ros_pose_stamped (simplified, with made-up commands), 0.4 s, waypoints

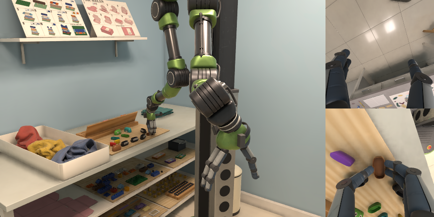R 107 -439 29, 0 0 -100, -7 100 0, 23, tips 0 -22 145, 12 19 146, -12 18 147. L 253 740 270, 0 0 -100, -100 0 0, 126, tips 0 75 145, 12 -74 147, -12 -74 147. Base. Camera 662 1355 632, -33 -92 -23, -94 34 -1
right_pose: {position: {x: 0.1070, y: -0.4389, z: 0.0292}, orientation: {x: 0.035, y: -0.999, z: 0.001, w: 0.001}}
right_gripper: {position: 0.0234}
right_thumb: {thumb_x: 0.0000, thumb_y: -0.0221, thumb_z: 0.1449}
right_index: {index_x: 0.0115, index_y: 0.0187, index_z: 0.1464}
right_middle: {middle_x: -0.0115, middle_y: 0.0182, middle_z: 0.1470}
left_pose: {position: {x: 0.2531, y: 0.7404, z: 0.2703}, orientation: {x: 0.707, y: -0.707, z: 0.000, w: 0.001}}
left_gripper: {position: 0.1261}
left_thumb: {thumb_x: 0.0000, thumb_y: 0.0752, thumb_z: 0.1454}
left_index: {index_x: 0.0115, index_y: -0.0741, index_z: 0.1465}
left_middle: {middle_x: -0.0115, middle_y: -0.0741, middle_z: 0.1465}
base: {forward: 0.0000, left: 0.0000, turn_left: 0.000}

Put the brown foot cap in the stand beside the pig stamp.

right_pose: {position: {x: 0.1179, y: -0.4453, z: 0.0521}, orientation: {x: 0.039, y: -0.999, z: 0.001, w: 0.001}}
right_gripper: {position: 0.0085}
right_thumb: {thumb_x: 0.0000, thumb_y: -0.0137, thumb_z: 0.1425}
right_index: {index_x: 0.0115, index_y: 0.0130, index_z: 0.1448}
right_middle: {middle_x: -0.0115, middle_y: 0.0110, middle_z: 0.1448}
left_pose: {position: {x: 0.2531, y: 0.7403, z: 0.2704}, orientation: {x: 0.707, y: -0.707, z: 0.000, w: 0.001}}
base: {forward: 0.0000, left: 0.0001, turn_left: 0.000}
